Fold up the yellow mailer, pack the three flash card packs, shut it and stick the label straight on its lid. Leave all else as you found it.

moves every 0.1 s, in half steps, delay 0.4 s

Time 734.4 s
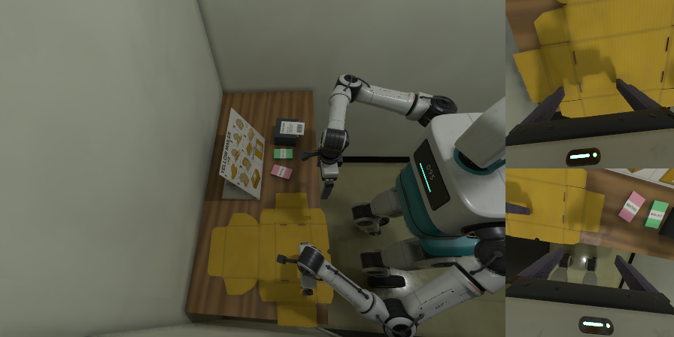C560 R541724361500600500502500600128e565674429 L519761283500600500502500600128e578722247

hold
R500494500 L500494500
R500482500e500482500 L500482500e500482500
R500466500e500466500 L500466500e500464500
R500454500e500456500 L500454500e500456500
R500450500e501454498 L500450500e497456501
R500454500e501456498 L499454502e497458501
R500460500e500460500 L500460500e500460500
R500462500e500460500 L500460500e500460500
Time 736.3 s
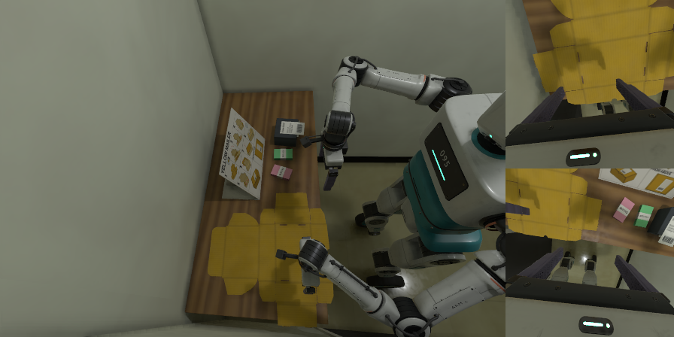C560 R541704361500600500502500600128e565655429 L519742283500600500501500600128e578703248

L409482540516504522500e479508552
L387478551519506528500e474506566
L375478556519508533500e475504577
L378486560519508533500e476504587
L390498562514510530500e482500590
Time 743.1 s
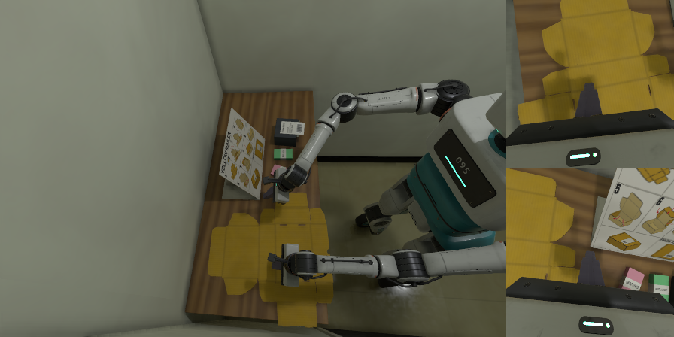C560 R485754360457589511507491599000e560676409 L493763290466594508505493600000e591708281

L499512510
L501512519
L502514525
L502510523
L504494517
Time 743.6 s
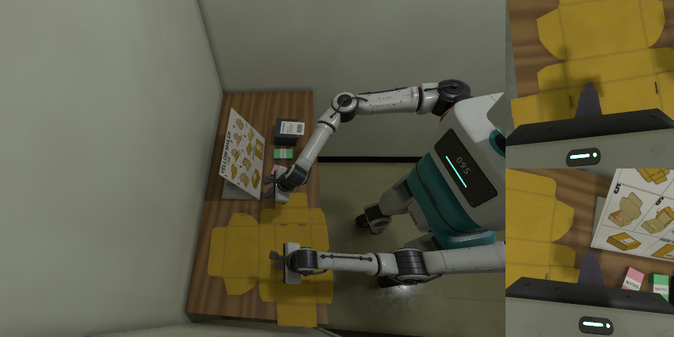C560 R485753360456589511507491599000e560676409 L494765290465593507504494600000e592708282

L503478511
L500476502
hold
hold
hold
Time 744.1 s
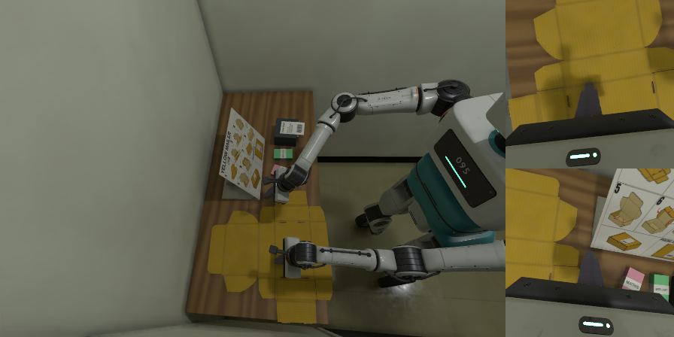C560 R485754360457589511507491599000e560676409 L494763295466594508505494600000e592709284

R498528491 L475498494512504509500
R498554485 L451498489522508518500
R499556487 L457506489519506515500
R500540494500498500500 L479514495510504509500
R501528496 L492518500
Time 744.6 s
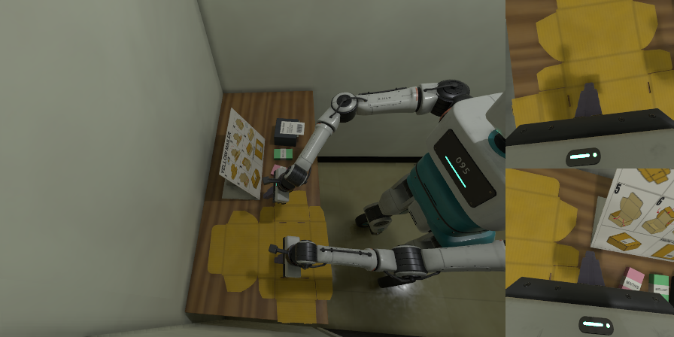C560 R485756359457589511507491599000e560677408 L492762294464592512506490599000e591708283

R500522498 L498522500
R500514500 L500514498
R500512500
hold
hold
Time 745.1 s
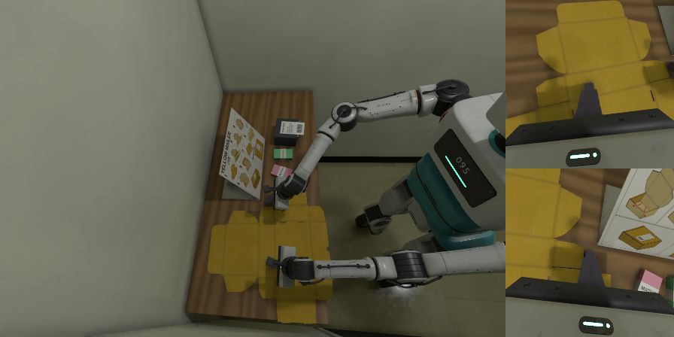C560 R484766357456589511506491599000e561682403 L486765293457588521511481598000e590706280

R498508500 L500516500
R496506499 L498520500
R497506489 L498522500
R497506479
R497504479
R498500485
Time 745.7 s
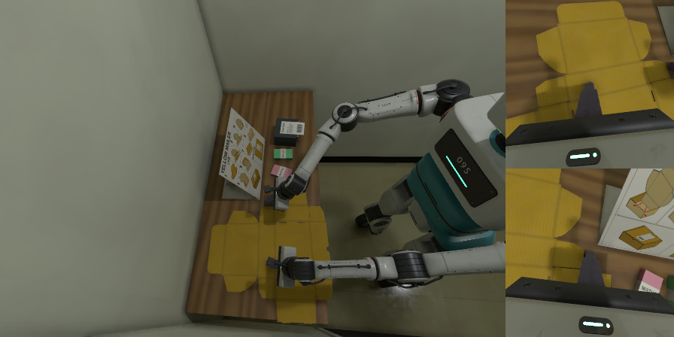C560 R484766357456589511506491599000e561683403 L486765293457587521511481598000e590706280

R498488485
R500472485496498501500
R499462479492496500500
R499460473486494498500
R499460463477490500500
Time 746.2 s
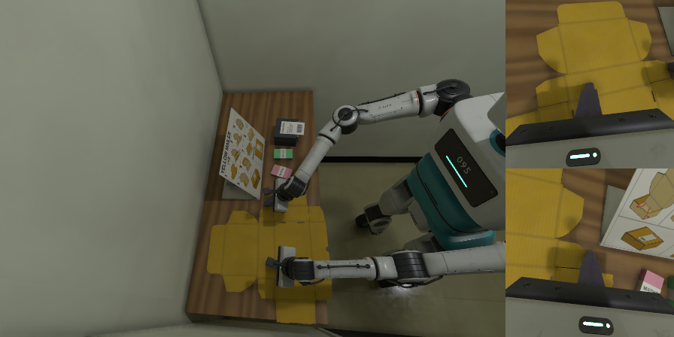C560 R484765355457589512507490599000e560682400 L485765293456587521511482598000e589705280

R498462452471486501500
R500476436471484499500
R501496422475486500500
R501522418480490499500
R499532425484494500500
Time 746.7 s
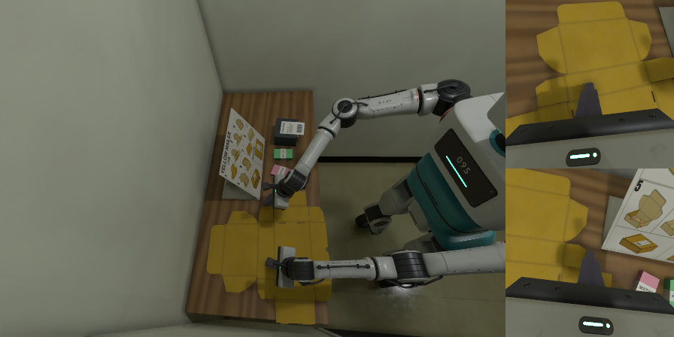C560 R484755351456590500502501600000e560678408 L485765293456587521511482598000e589705280

R499544440489496501500
R497548454494496500500 L504518499
R499550471 L504498483497498497500
R498544483 L502478461493496496500
R500526494 L497476431486494498500
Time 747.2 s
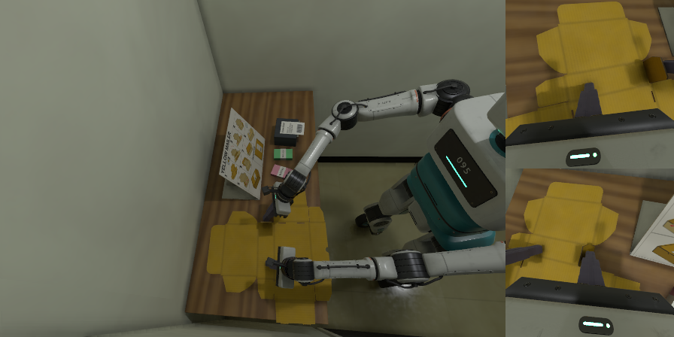C560 R484758330457587478492521598000e561683400 L485765293456587521511482598000e589705280

L491490415481492501500
L488506408480490499500
L487506406478488498500
L489502406477488500500
L491502413479490501500
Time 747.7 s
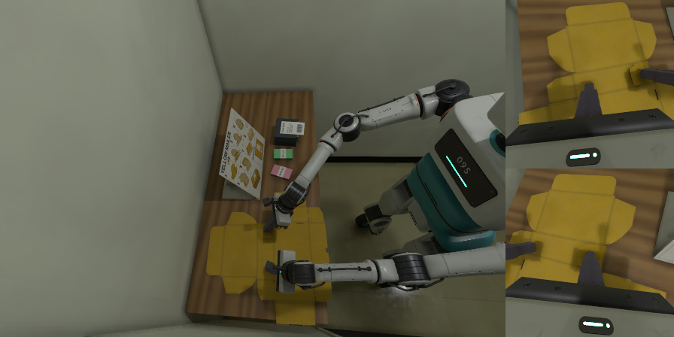C560 R483764326456587476491522597000e562686395 L485761282456589513507489599000e589704276

L493502447487494501500
L497504481
hold
hold
hold
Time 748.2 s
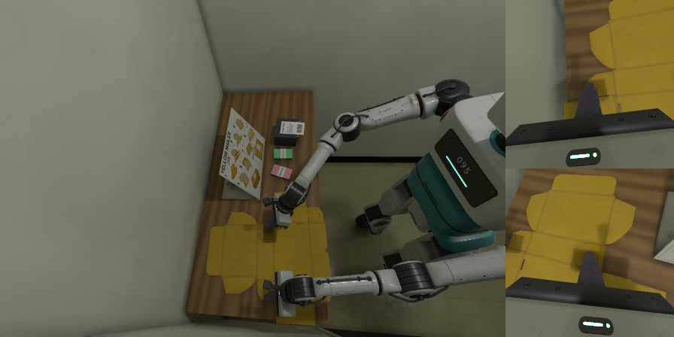C560 R483764326456587476491522597000e562686395 L483761258456589491498509600000e587700270

hold
L496506501
L493508502
hold
hold
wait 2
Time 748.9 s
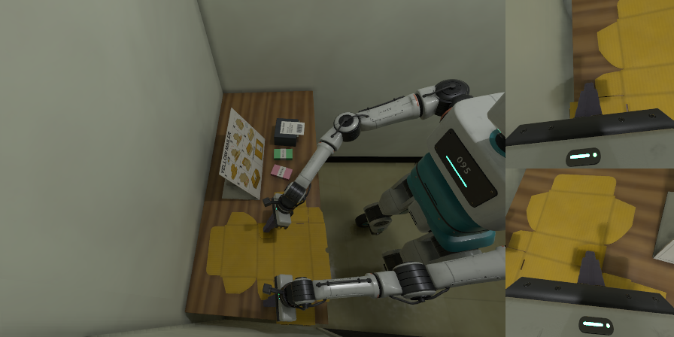C560 R483764326456587476491522597000e562686395 L483762257456589491497509600000e587699270

L495512497
L491522496
L491524496
L492522498
L494516509
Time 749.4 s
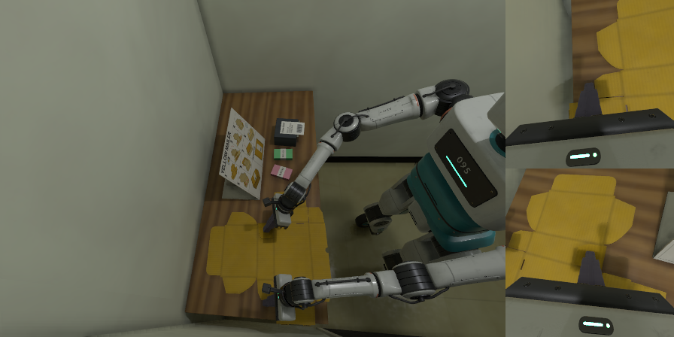C560 R483764326456587476491522597000e562686395 L482763257456589490497509600000e586698271

L496510517
L497508520
L499504512
L498492514
L498478514
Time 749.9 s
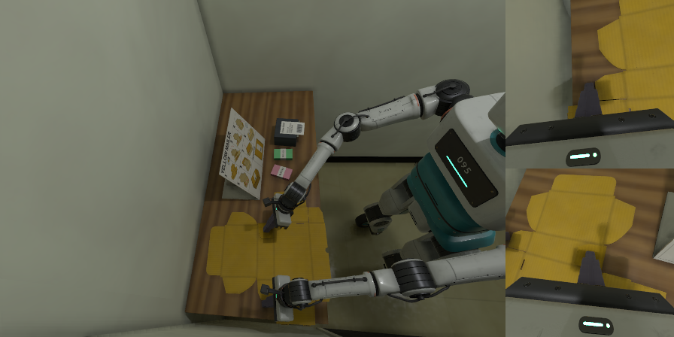C560 R483764326456587476491522597000e562686395 L481766258456589490497510599000e584693272

L499468520509504498500
L499464529515508498500
L499464537523510500500
L498468547529512499500
L498484564530514497500
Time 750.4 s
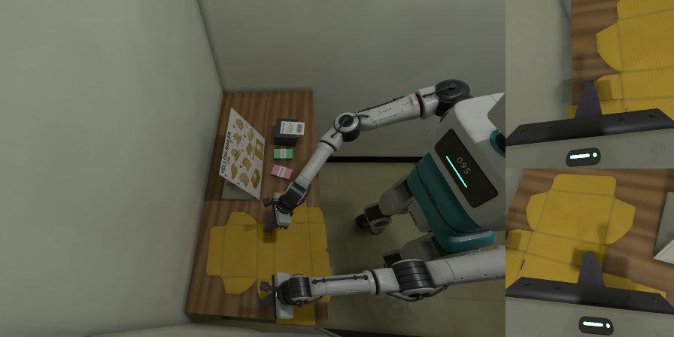C560 R483764326456587476491522597000e562686395 L481760259456589491498509600000e585696271

L500502579527514499500
L502526581521510499500
L502534571515506500500
L502540558510506501500
L500542539506504500500
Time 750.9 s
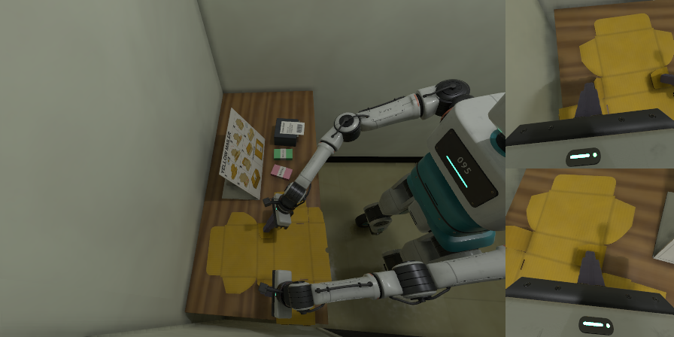C560 R483764326456587476491522597000e562686395 L481753275457589518509485598000e584694271

L499542527
R504518501 L498532516
R498490510505502497500 L496496491496498499500
R496458524509504498500 L499458465490496499500
R504444549513506499500 L514452446488494497500
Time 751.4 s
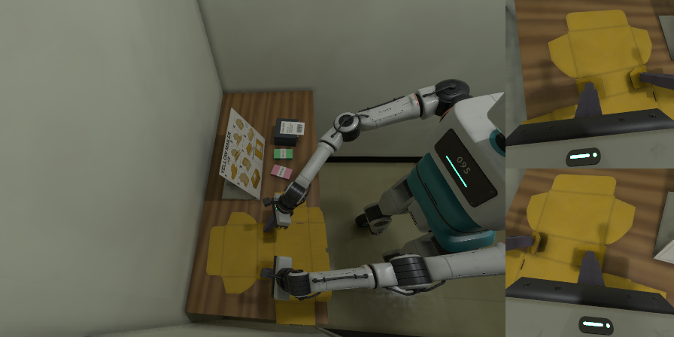C560 R483764326456587476491522597000e562686395 L482762286458587525512478597000e584696276

R524456566517508498500 L533464444489494495500
R554482562516508496500 L562484466494498490500
R583502546514506493500 L587500491502500486500
R597510539514506493500 L596510512505502487500
R600508538512506493500 L595514522504502491500
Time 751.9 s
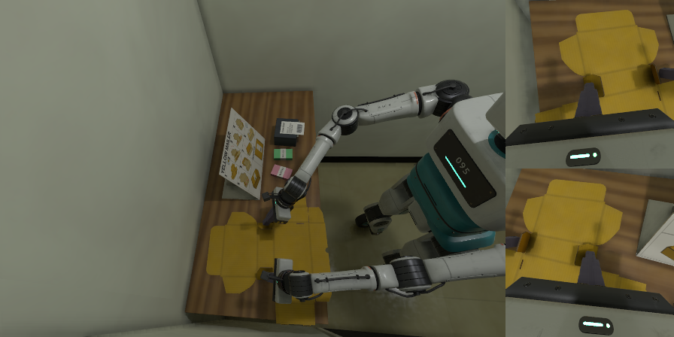C560 R485755335456589486495513599000e560680402 L485755277459590516508486599000e587701274

R600510538512506493500e508504539 L593518530503502495500
R600510538512506493500 L590520536
R600512538513506491500 L589520537502502499500
R596514537515504491500 L589520537
R581528531512504493500 L589520537504502499500
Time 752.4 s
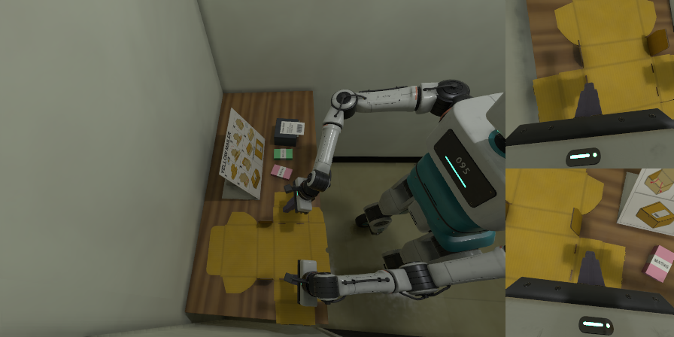C560 R513757347461592500502500600000e561678416 L512757281466592519508483598000e603721274

R562538522507504496500 L584520534
R536528513505502497500 L552514522
R511510505
hold
hold
